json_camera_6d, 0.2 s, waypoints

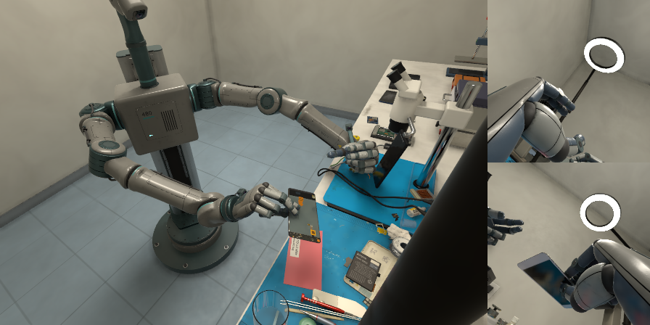R 108 104 535, 90 35 -26, 10 -74 -66, 0, tips 14 42 120, 23 53 121, 5 54 121, -8 28 65, -17 31 56. L 230 -21 583, -89 13 -43, -43 5 90, 40, tips 15 -20 122, 24 -75 123, 7 -75 123, -9 -31 78, -18 -32 70. Camera 582, -7 -77 -63
{"right": {"position": [0.108, 0.104, 0.535], "rotation": [0.426, -0.570, 0.703, 0.095, -0.745, -0.661], "gripper": 0.000, "thumb": [0.014, 0.042, 0.120], "index": [0.023, 0.053, 0.121], "middle": [0.005, 0.054, 0.121], "ring": [-0.008, 0.028, 0.065], "little": [-0.017, 0.031, 0.056]}, "left": {"position": [0.230, -0.021, 0.583], "rotation": [-0.138, -0.990, -0.011, -0.426, 0.050, 0.903], "gripper": 0.040, "thumb": [0.015, -0.020, 0.122], "index": [0.024, -0.075, 0.123], "middle": [0.007, -0.075, 0.123], "ring": [-0.009, -0.031, 0.078], "little": [-0.018, -0.032, 0.070]}}

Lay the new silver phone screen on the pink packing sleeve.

{"right": {"position": [0.115, 0.123, 0.546], "rotation": [0.453, -0.535, 0.713, 0.222, -0.707, -0.672], "gripper": 0.000, "thumb": [0.019, 0.074, 0.100], "index": [0.019, 0.036, 0.113], "middle": [0.005, 0.039, 0.112], "ring": [-0.008, 0.029, 0.063], "little": [-0.016, 0.031, 0.057]}, "left": {"position": [0.230, -0.021, 0.583], "rotation": [-0.138, -0.990, -0.010, -0.426, 0.050, 0.903], "gripper": 0.040, "thumb": [0.015, -0.020, 0.122], "index": [0.024, -0.075, 0.123], "middle": [0.007, -0.075, 0.123], "ring": [-0.009, -0.032, 0.077], "little": [-0.018, -0.032, 0.071]}}
